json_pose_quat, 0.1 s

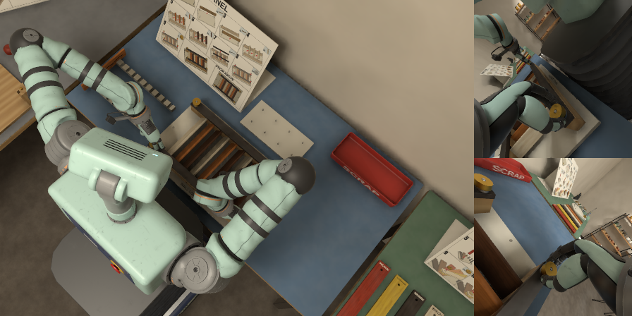R 257 -182 908, 0 0 -100, 17 -99 0, 21, tips 12 24 104, 20 57 105, 5 57 105. L 258 183 908, 0 0 -100, 6 100 -1, 21, tips 13 -22 104, 20 -56 105, 6 -55 104. Base. Camera 5 -306 2305, 27 18 -95, 67 -74 5
{"right": {"position": [0.257, -0.182, 0.908], "rotation": [0.002, -0.996, -0.086, -0.001], "gripper": 0.021, "thumb": [0.012, 0.024, 0.104], "index": [0.020, 0.057, 0.105], "middle": [0.005, 0.057, 0.105]}, "left": {"position": [0.258, 0.183, 0.908], "rotation": [0.001, -0.032, -0.999, 0.002], "gripper": 0.021, "thumb": [0.013, -0.022, 0.104], "index": [0.020, -0.056, 0.105], "middle": [0.006, -0.055, 0.104]}, "base": [0.000, 0.000, 0.000]}

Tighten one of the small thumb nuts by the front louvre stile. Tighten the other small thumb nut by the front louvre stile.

{"right": {"position": [0.258, -0.181, 0.908], "rotation": [0.001, -1.000, -0.008, -0.001], "gripper": 0.006, "thumb": [0.013, 0.031, 0.102], "index": [0.019, 0.052, 0.104], "middle": [0.005, 0.052, 0.103]}, "left": {"position": [0.257, 0.183, 0.908], "rotation": [0.004, -0.106, -0.994, -0.001], "gripper": 0.006, "thumb": [0.014, -0.038, 0.099], "index": [0.019, -0.049, 0.103], "middle": [0.005, -0.049, 0.102]}}
